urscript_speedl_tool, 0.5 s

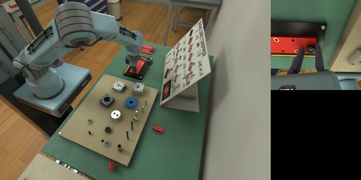R -18 587 632, 0 100 0, -13 0 -99, 32. Base. Camera 602, -1 77 64, 100 2 0

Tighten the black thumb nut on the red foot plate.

speedl(in_tool([-0.002, -0.001, 0.000, 0.00, 0.00, 0.21]), a=5)
rq_move(254)
set_base([0.000, 0.000, 0.000])
